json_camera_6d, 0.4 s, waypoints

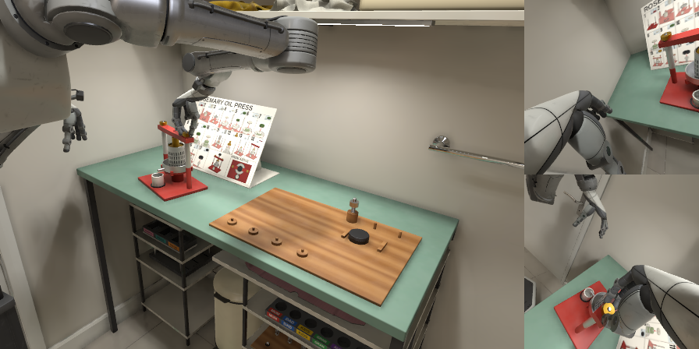R -242 -140 1108, -3 93 38, -88 -20 42, 16, tips 16 34 133, 27 66 135, 6 66 135, -11 47 60. L -581 -101 1073, -3 92 38, 17 38 -91, 104, tips 9 10 133, 25 -112 135, 6 -113 135, -11 -113 131. Base. Camera 1370, 3 -92 -38
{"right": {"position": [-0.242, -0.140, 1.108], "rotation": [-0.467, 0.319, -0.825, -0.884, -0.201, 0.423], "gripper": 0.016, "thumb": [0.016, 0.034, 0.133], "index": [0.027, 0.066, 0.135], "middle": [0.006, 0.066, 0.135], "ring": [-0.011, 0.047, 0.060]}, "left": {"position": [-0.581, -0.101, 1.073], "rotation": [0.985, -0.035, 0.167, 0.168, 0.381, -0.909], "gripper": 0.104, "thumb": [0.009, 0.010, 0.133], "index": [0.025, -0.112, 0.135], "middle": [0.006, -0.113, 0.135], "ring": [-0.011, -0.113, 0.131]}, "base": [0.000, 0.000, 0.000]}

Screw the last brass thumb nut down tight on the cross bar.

{"right": {"position": [-0.242, -0.140, 1.108], "rotation": [-0.784, 0.213, -0.583, -0.620, -0.320, 0.716], "gripper": 0.001, "thumb": [0.018, 0.064, 0.121], "index": [0.023, 0.049, 0.129], "middle": [0.006, 0.051, 0.128], "ring": [-0.011, 0.046, 0.060]}, "left": {"position": [-0.581, -0.101, 1.073], "rotation": [0.986, -0.033, 0.164, 0.165, 0.381, -0.910], "gripper": 0.104, "thumb": [0.009, 0.010, 0.133], "index": [0.025, -0.112, 0.135], "middle": [0.006, -0.113, 0.135], "ring": [-0.011, -0.113, 0.131]}, "base": [0.000, 0.000, 0.000]}
